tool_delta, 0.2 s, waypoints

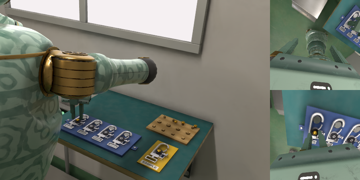R -209 583 958, 0 100 0, 100 0 -8, 22. L -416 430 900, 0 100 0, 98 0 -20, 110. Camera 629, 2 42 91, 100 -6 0

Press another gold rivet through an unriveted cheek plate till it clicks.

R502515489500500498500 L500500500
